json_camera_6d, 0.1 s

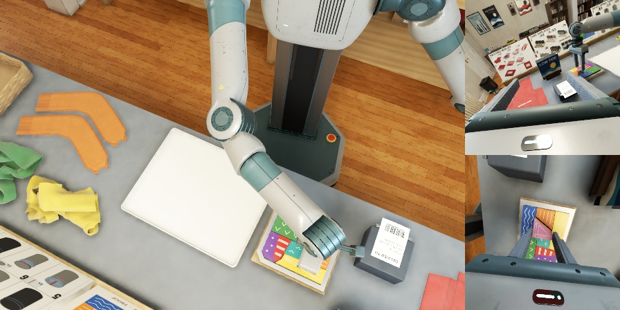R 208 257 1019, 8 34 94, -40 87 -28, 53. L 585 40 811, -56 83 0, -73 -49 48, 128. Base. Camera 1115, -4 -43 -90
{"right": {"position": [0.208, 0.257, 1.019], "rotation": [0.912, 0.353, -0.209, -0.402, 0.872, -0.279], "gripper": 0.053}, "left": {"position": [0.585, 0.040, 0.811], "rotation": [-0.394, -0.267, -0.879, -0.732, -0.488, 0.476], "gripper": 0.128}, "base": [0.000, 0.000, 0.000]}

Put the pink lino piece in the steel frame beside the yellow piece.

{"right": {"position": [0.209, 0.260, 1.025], "rotation": [0.914, 0.351, -0.206, -0.397, 0.877, -0.270], "gripper": 0.047}, "left": {"position": [0.585, 0.040, 0.811], "rotation": [-0.395, -0.268, -0.879, -0.731, -0.488, 0.477], "gripper": 0.128}, "base": [0.000, 0.000, 0.000]}
